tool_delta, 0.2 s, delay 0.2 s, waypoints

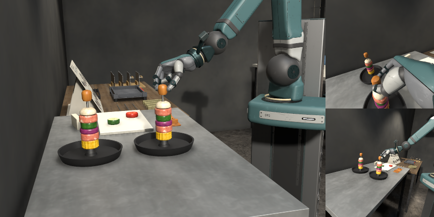R -3 164 1058, -30 63 -71, -92 1 40, 11, tips 12 29 124, 15 65 125, 7 46 62. Base. Camera 1200, -1 21 98, 100 3 0

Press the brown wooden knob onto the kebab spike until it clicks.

R511500491500501499489t505521493i504480493m500499501 B500500499
